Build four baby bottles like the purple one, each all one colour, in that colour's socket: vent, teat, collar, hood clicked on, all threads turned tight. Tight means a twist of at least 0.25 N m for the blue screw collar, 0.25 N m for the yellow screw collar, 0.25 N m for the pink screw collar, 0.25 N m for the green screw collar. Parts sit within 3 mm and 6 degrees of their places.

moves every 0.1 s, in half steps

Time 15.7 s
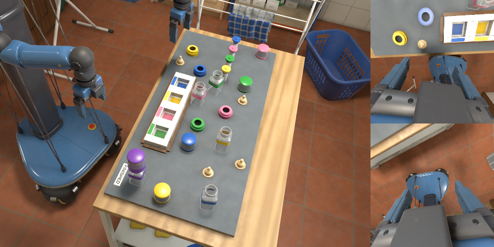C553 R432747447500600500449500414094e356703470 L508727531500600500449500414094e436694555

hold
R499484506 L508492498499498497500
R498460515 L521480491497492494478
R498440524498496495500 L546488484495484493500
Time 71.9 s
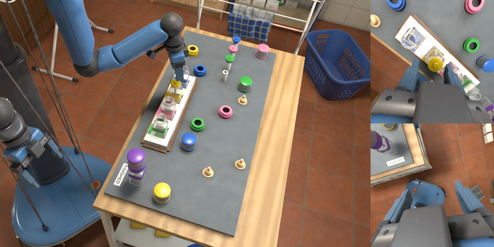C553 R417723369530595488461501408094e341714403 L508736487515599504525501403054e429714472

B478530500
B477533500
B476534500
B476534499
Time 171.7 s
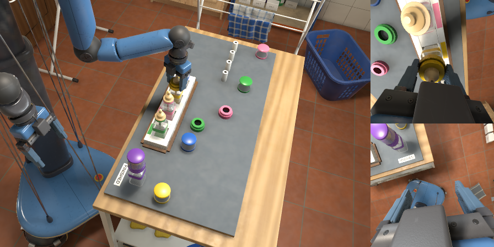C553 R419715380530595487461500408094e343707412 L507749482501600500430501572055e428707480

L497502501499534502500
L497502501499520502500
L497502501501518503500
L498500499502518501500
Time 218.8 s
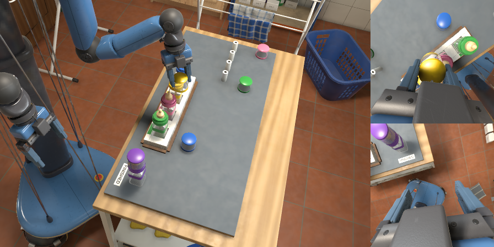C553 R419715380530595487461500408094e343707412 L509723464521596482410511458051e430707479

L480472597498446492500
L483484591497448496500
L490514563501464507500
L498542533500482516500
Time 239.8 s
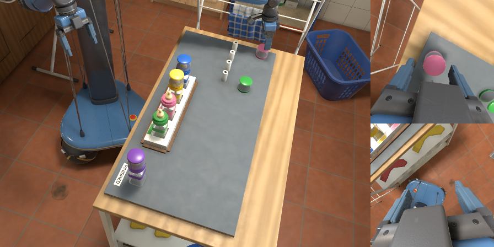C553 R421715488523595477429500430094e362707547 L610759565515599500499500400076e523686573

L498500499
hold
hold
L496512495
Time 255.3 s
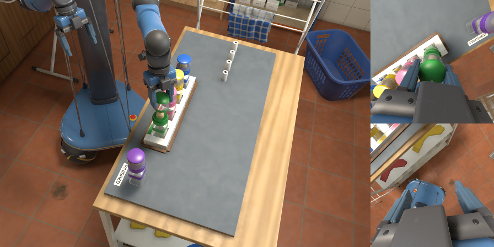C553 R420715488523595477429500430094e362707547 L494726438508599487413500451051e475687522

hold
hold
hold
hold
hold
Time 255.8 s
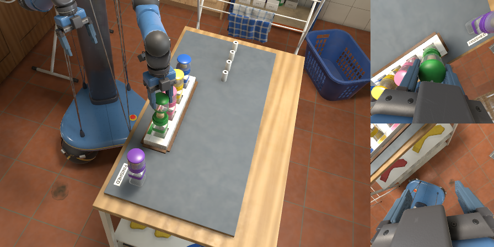C553 R421715488523595477429500430094e362707547 L494726438507599487413500451051e475687522

L497498501
hold
hold
hold
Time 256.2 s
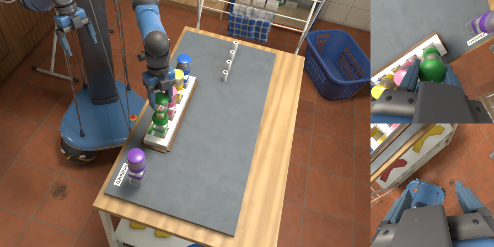C553 R421715488523595477429500430094e362707547 L493726438507599487413500451051e475687522

L502520501
L502542501
L499550502500502500500
L499548502
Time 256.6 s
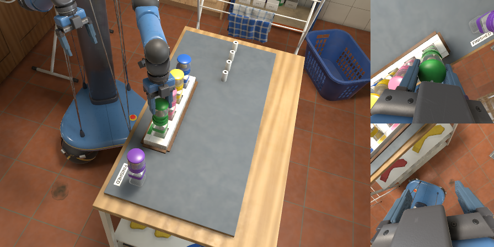C553 R421715488523595477429500430094e362707547 L493735438507599487413500451053e475688523

L500538500
L500526500
hold
L500502500
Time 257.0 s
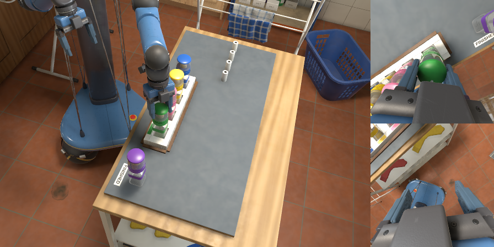C553 R421715488523595477429500430094e362707547 L493740438507599487413500451055e474689524

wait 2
L500506500
L500512500
L500518500
L500524500
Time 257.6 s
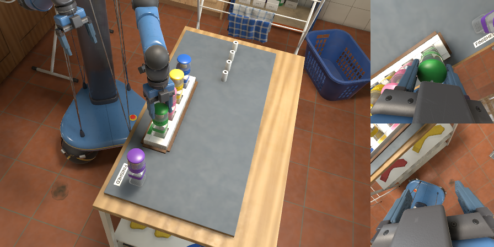C553 R420715488523594477429500430094e362707547 L493740438508599486413500451055e474688524

L500530500
L502534501
hold
L501530503
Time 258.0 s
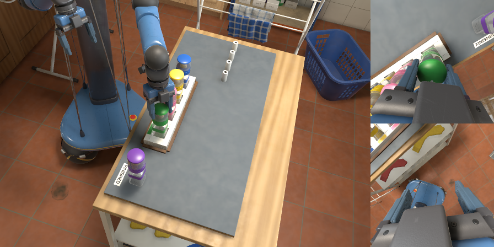C553 R420715489523594477429500430094e362707547 L493740438508599486413500451055e475688524

L499516502
L499502502
L500500500
hold
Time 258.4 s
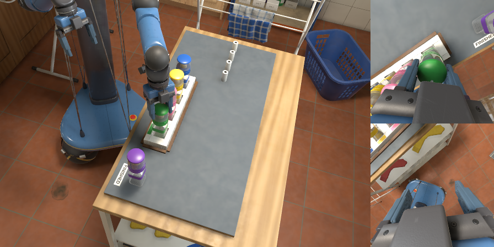C553 R421715487523595477429500430094e362707547 L494740438507599487413500451055e474689524

hold
hold
L499500502
hold
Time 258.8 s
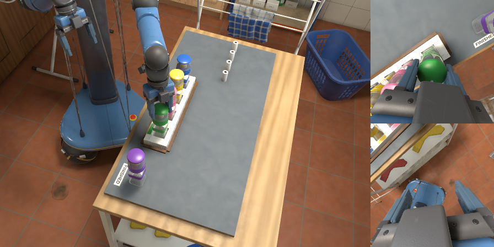C553 R420715488523595477429500430094e362707547 L493740438508599486413500451055e474689524

L500500500502500501514
hold
hold
hold
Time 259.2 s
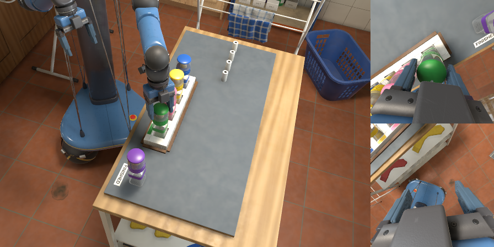C553 R421715488523595477429500430094e362707547 L493740438507599487413500451069e474689524

hold
L500498500
L500482500
L500452500
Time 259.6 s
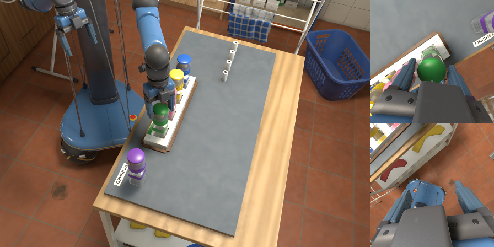C553 R421715488523595477429500430094e362707547 L493737438507599487413500451069e474689524

L498428508500498500500
L495414520
L491422545
L486446575
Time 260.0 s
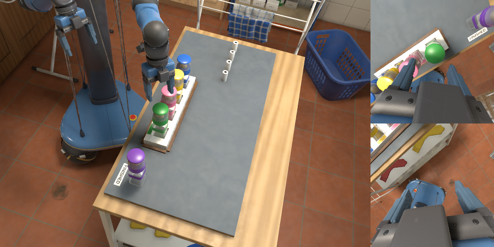C553 R421715488523595477429500430094e362707547 L492720445507599487413500451069e474690525

L483468587498500499500
L484478583490500497500
L487486559488500498500
L494494527
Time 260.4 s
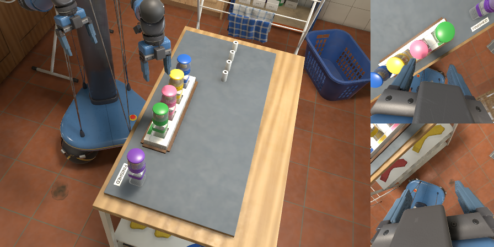C553 R421715488523595477429500430094e362707547 L489716459509598480413498451069e471698539

hold
hold
hold
hold
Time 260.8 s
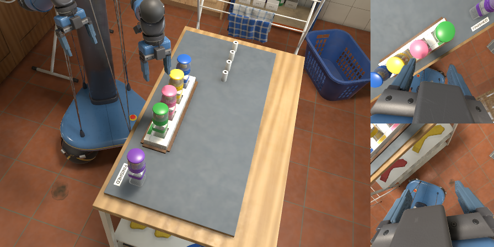C553 R421715488523595477429500430094e362707547 L489716460509598480413498451069e471698540

L501500503
hold
hold
hold
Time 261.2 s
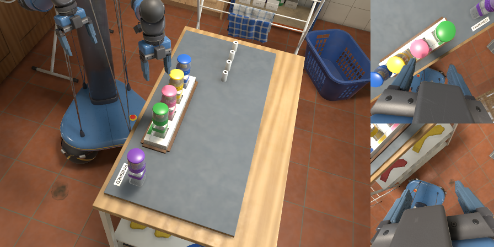C553 R421715488523595477429500430094e362707547 L489716460509598480413498451069e471698540

hold
hold
hold
L499500502
hold
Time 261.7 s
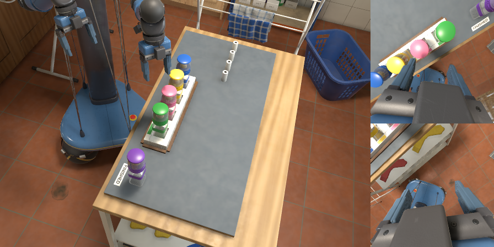C553 R421715488523595477429500430094e362707547 L489716460509598481413498451069e471698540

hold
hold
hold
hold
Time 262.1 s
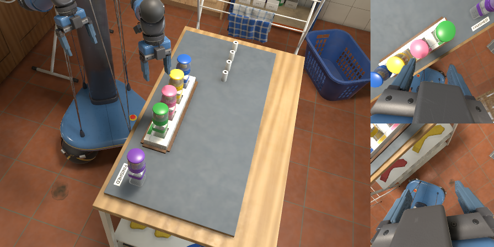C553 R421715488523595477429500430094e362707547 L489716460509598480413498451069e471699540

hold
hold
hold
hold
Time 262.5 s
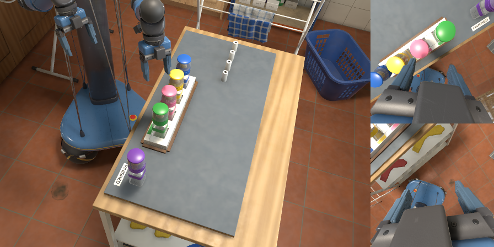C553 R421715488523595477429500430094e362707547 L489716460509598480413498451069e471699540

done
